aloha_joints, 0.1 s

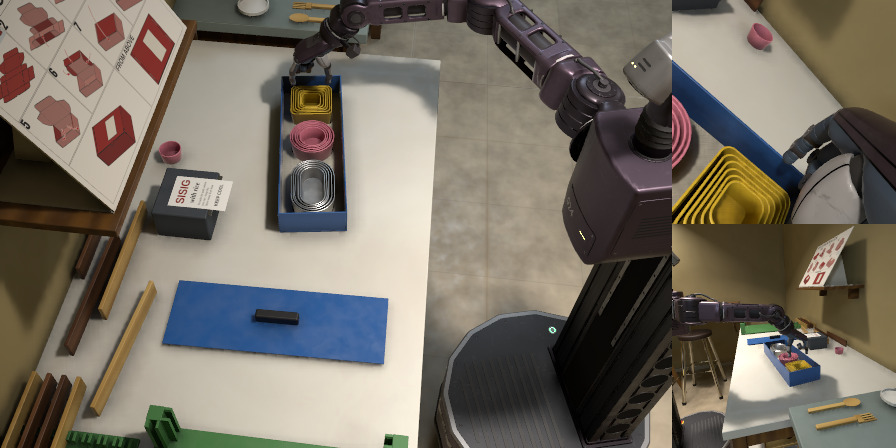R joints 99 76 -106 69 96 -47 -3, 519 -524 106, -1 0 -100, 99 -11 -1, 43, tips 12 2 105, 13 77 106, 5 37 62, -8 34 56, -18 33 50. Torso joints 594. Base. Camera 636 701 1196, -9 -60 -79, -99 14 0
[1.726, 1.334, -1.854, 1.196, 1.676, -0.820, -0.048, 0.53, 0.012, 0.002, 0.105, 0.013, 0.077, 0.106, 0.005, 0.037, 0.062, -0.008, 0.034, 0.056, -0.018, 0.033, 0.050, 0.594, 0.000, 0.000, 0.000]

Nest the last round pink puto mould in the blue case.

[1.724, 1.333, -1.854, 1.194, 1.678, -0.819, -0.049, 0.52, 0.012, 0.001, 0.105, 0.013, 0.077, 0.106, 0.005, 0.037, 0.061, -0.008, 0.033, 0.055, -0.018, 0.033, 0.050, 0.594, 0.000, 0.000, 0.004]
